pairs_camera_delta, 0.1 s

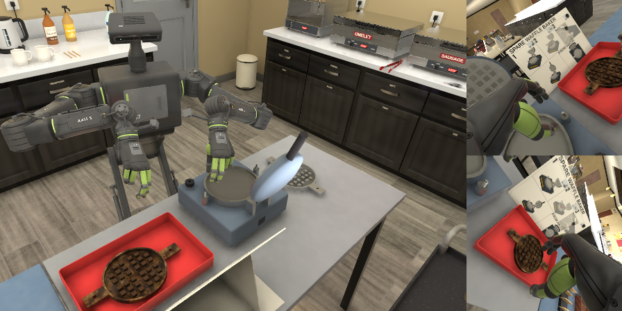R -298 94 1026, -28 90 33, 68 43 -59, 71, tips 15 4 124, 24 90 125, 6 90 125, -10 40 66, -22 39 60. L -69 59 1097, -20 90 40, -34 -44 83, 49, tips 15 -15 125, 24 -78 125, 6 -79 126, -10 -40 66, -21 -40 60. Base. Camera 877, 4 -83 -56

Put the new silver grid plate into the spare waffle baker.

R: position x=+26 y=-25 z=+37 rotation rx=+0.3 ry=-0.1 rz=+0.1 grip=-1 thumb thumb_x=+0 thumb_y=+0 thumb_z=+0 index index_x=+0 index_y=+0 index_z=+0 middle middle_x=+0 middle_y=+0 middle_z=+0 ring ring_x=+0 ring_y=+0 ring_z=+0 little little_x=+0 little_y=+0 little_z=+0 | L: position x=+40 y=-12 z=+19 rotation rx=-0.6 ry=+7.0 rz=+1.2 grip=+1 thumb thumb_x=+0 thumb_y=+1 thumb_z=+0 index index_x=+0 index_y=+0 index_z=+0 middle middle_x=+0 middle_y=+0 middle_z=+0 ring ring_x=+0 ring_y=+0 ring_z=-1 little little_x=-1 little_y=+0 little_z=+0 | base forward=+0 left=+0 turn_left=+0.0
